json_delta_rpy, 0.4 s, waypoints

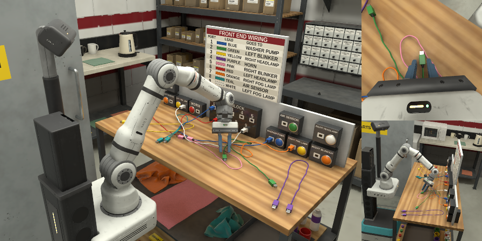R 506 -167 38, -39 -37 -84, -69 72 0, 26. Base. Camera -522 -926 748, 64 65 -41, 71 -70 0

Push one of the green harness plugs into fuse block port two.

{"arm": {"position": {"x": -8.7, "y": -8.2, "z": -17.2}, "rotation": {"roll": 0.0, "pitch": -0.1, "yaw": 0.0}}, "base": {"forward": 0.1, "left": 0.0, "turn_left": 0.0}}
